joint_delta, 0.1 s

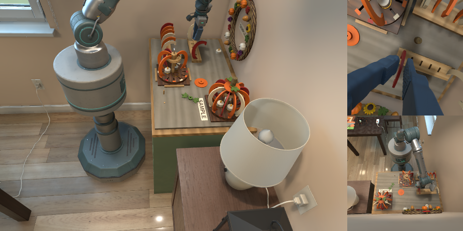R joints -21 42 86 1 55 15, 599 222 1007, -5 -1 -100, -9 100 0, 13. Torso joints 256. Base. Camera 321 -988 1755, 10 63 -77, 99 -8 6

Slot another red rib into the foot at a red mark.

R499507494496490544500 B500500500
